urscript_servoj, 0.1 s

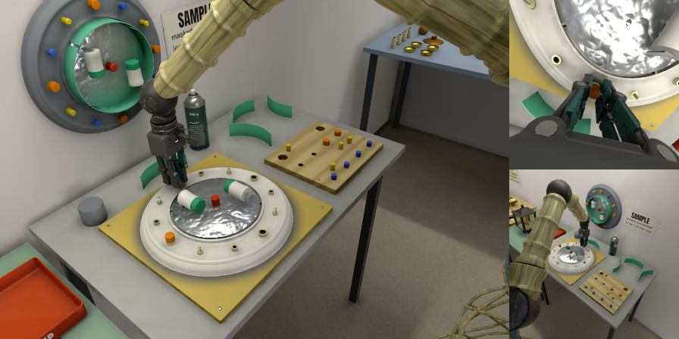R joints 121 4 -7 77 6 -45 14, 883 -328 52, -1 0 -100, 43 90 -1, 17. Torso joints 630. Base. Camera 577 495 691, 9 -80 -59, -100 -9 -3
servoj([2.1161, 0.0659, -0.1278, 1.3416, 0.1040, -0.7935, 0.2517])
rq_move(216)
set_torso([0.630])
set_base([0.000, 0.000, 0.0000])

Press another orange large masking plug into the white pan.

servoj([2.1058, 0.0659, -0.1275, 1.3391, 0.1043, -0.7839, 0.2524])
rq_move(254)
set_torso([0.629])
set_base([0.000, 0.000, 0.0004])
